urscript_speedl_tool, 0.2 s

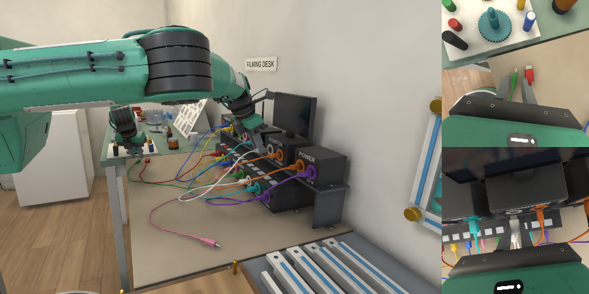R 123 243 785, 40 90 15, 35 0 -94, 20. L -358 363 1054, 5 90 43, 99 -1 -11, 27. Camera 400, 0 29 96, 100 -1 0

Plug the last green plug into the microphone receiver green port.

speedl(in_tool([-0.002, 0.007, 0.000, 0.00, 0.00, 0.00]), a=5) # right
rq_move(255) # right
speedl(in_tool([-0.002, 0.005, -0.001, 0.00, 0.00, 0.00]), a=5) # left
rq_move(193) # left
